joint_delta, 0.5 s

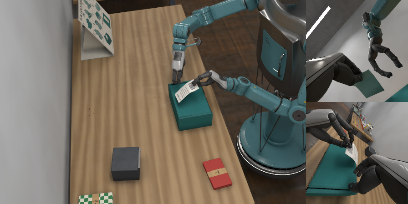R joints 77 23 -55 83 66 -73 -3, 607 -64 917, 0 0 -100, 62 78 0, 31, tips 15 24 124, 21 70 125, 5 70 125. L joints 23 12 -44 108 -86 -36 90, 570 34 951, 95 -17 -26, -25 4 -97, 0, tips 14 -42 124, 21 -50 126, 4 -54 125. Torso joints 233. Base. Camera 1107 1190 2119, -19 -68 -71, -94 34 -7

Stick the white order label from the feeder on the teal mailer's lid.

R499500500500500501500500t500500500i500501500m500500500 L504488460497491466490500t510482493i498514494m500506497 B500500500
